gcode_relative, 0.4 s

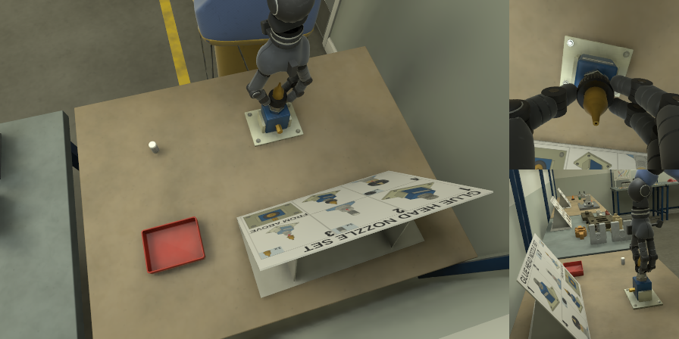R 499 1 139, 0 0 -100, -30 95 0, 37, tips 0 -31 176, 15 28 178, -15 29 178. Camera 941 -115 763, -38 6 -92, 10 99 2

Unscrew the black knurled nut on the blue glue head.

G91 G1 X0.5 Y0.2 Z0.4 A0.1 B0.2 C13.1 S21.8
M100 (thumb) 0.0 -3.5 1.0
M100 (index) 0.0 1.9 1.0
M100 (middle) 0.0 1.5 0.7
